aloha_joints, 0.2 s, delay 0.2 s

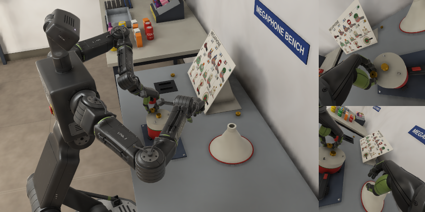R joints 60 75 -60 121 85 -45 -1, 448 -223 203, 15 15 -98, 70 68 21, 19, tips 15 30 124, 24 64 125, 6 64 125, -10 40 66, -21 39 59. L joints 91 16 -107 127 50 -95 122, 369 13 122, -1 0 -100, -99 -14 1, 16, tips 14 -29 124, 24 -60 126, 6 -61 125, -10 -43 56, -22 -42 51. Torso joints 454. Base. Camera -137 -1291 1163, 31 74 -59, 89 -44 -8
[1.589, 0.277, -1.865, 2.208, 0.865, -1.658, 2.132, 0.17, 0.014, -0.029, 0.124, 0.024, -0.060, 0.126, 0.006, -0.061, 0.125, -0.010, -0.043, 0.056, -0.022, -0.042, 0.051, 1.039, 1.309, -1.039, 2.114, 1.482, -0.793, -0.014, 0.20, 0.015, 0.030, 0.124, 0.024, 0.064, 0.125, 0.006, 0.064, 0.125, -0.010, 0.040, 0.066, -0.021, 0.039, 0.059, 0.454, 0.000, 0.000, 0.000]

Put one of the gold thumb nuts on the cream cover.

[1.666, 0.488, -1.960, 2.279, 0.737, -1.171, 1.577, 0.00, 0.017, -0.050, 0.118, 0.022, -0.047, 0.122, 0.006, -0.053, 0.122, -0.010, -0.043, 0.056, -0.021, -0.041, 0.051, 1.038, 1.309, -1.039, 2.114, 1.481, -0.792, -0.014, 0.20, 0.015, 0.029, 0.124, 0.024, 0.064, 0.125, 0.006, 0.064, 0.125, -0.010, 0.040, 0.066, -0.021, 0.039, 0.059, 0.455, 0.000, 0.000, 0.000]
